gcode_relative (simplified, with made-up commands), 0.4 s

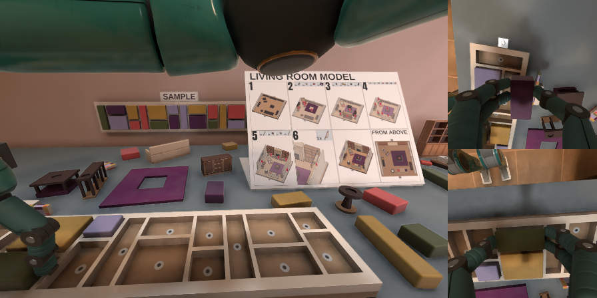R 361 218 42, 0 0 -100, 12 99 0, 68, tips 0 -46 145, 12 39 147, -12 39 146. L 468 401 103, 1 -1 -100, 100 2 1, 30, tips 0 24 145, 12 -24 146, -12 -24 146. Base. Camera 197 -14 228, 93 -14 -33, -15 -99 0

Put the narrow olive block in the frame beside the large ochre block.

T1 G91 G1 X0.4 Y0.0 Z0.7 A0.0 B0.0 C0.0 S71.0
T1 M100 (thumb) 0.0 -19.9 2.0
T1 M100 (index) 0.0 16.0 1.7
T1 M100 (middle) 0.0 16.4 2.0
T2 G91 G1 X0.0 Y0.0 Z0.0 A0.0 B0.0 C0.0 S15.8
